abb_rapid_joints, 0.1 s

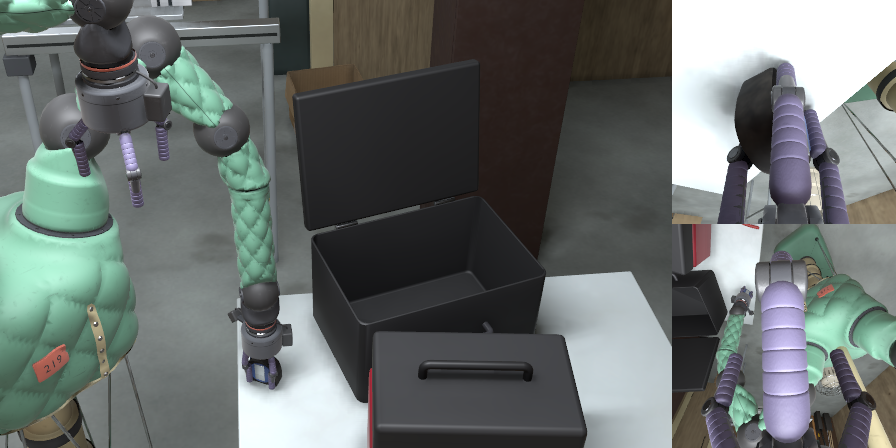R joints -39 12 11 76 -15 93 40, 419 5 1527, 0 0 -100, 0 -100 0, 102. L joints 53 34 86 45 -88 12 51, 253 366 742, -2 -1 -100, 30 -95 0, 46. Torso joints 455. Camera 1192 -529 2167, -50 61 -62, 77 63 0
T_ROB_R: MoveAbsJ [-39.0,12.3,11.4,75.9,-15.5,93.3,39.9], vmax, fine, tool0;
T_ROB_R: g_MoveTo 101.9;
T_ROB_L: MoveAbsJ [53.4,33.7,85.9,44.5,-88.0,12.3,50.6], vmax, fine, tool0;
T_ROB_L: g_MoveTo 46.2;
Set_torso [455.2];

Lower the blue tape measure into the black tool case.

T_ROB_L: MoveAbsJ [53.5,33.5,85.5,45.1,-87.8,12.4,50.3], vmax, fine, tool0;
T_ROB_L: g_MoveTo 36.4;
